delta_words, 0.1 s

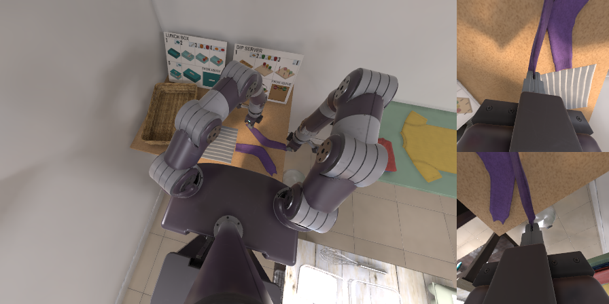R 331 762 320, 0 100 1, 59 -1 81, 3. L 130 764 462, -1 100 -1, -59 -1 -81, 3. Base. Camera 1694, 0 93 36, 100 0 0

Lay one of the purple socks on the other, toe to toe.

R left 7 down 9 near 18 cw 2 close 3 L left 4 down 9 near 14 cw 2 close 3 B500500500
